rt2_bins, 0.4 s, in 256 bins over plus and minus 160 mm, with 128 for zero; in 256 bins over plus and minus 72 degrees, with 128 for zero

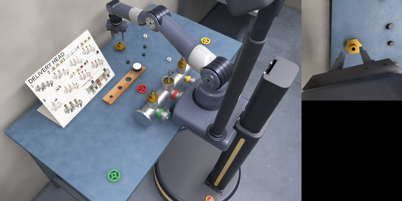R 733 -116 884, 2 -5 -100, -88 -48 1, 48. Base. Camera -166 812 2026, 33 -48 -81, -81 -59 2

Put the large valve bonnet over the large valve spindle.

0 123 128 101 128 128 128 143 128 128 128
